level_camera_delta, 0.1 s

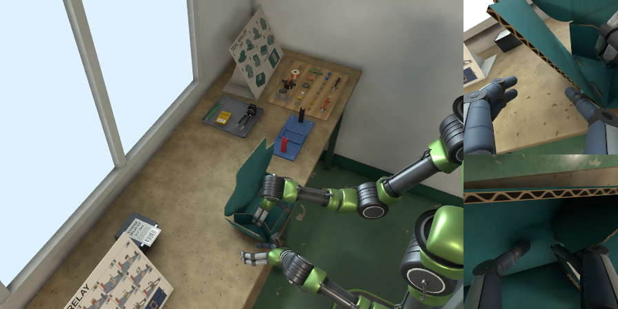R 107 1418 936, -29 95 -15, -45 -27 -85, 35, tips 0 -25 144, 12 28 147, -12 27 147. L 69 1389 780, -80 44 40, 58 43 69, 75, tips 0 48 146, 12 -45 146, -12 -45 146. Base. Camera 2243, 0 75 67, 100 0 0

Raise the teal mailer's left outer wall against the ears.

R502507501492503502498t500501501i500496499m500496499 L496495508497511506499t500500500i500499500m500500500 B500500500
